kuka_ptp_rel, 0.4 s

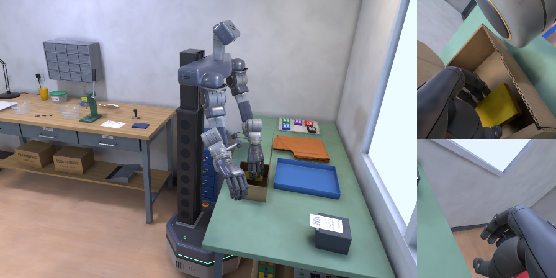R joints 48 29 29 106 19 -85 -33, 331 -619 172, 26 -22 -94, 72 -61 34, 31, tips 15 24 124, 21 70 125, 4 70 126, -12 70 122, -27 72 109. L joints -35 31 -36 86 16 -72 -11, 312 -239 46, 17 1 -99, -16 99 -2, 49, tips 14 -14 124, 21 -78 126, 4 -79 125, -13 -71 121, -28 -74 109. Torso joints 549. Base. Camera 532 -1554 816, -30 86 -41, 94 34 3

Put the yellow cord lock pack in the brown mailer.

L: PTP_REL {A1 0.17, A2 -1.90, A3 -0.48, A4 -2.42, A5 -1.11, A6 3.92, A7 -0.73}
L: GRIP(35.5)
L: SET_thumb({thumb_x -1.4, thumb_y 11.7, thumb_z 2.0})
L: SET_index({index_x -0.2, index_y -7.6, index_z 1.6})
L: SET_middle({middle_x -0.1, middle_y -2.5, middle_z 0.5})
